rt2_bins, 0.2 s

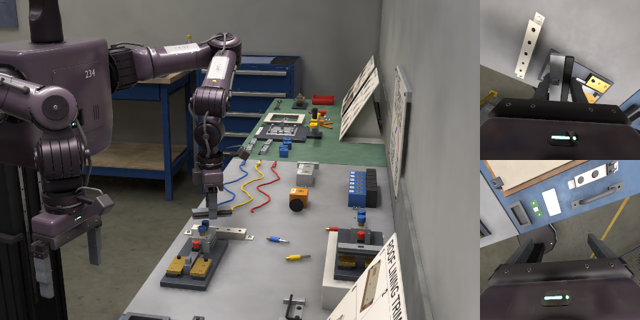R 384 -342 211, 0 0 -100, 0 -100 0, 110. L 368 185 120, 0 0 -100, 60 -80 0, 39. Base. Camera 1018 -998 694, -41 86 -31, 90 43 -1

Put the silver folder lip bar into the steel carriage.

0 128 128 128 128 128 128 0 132 90 128 128 128 103 255 128 128 128
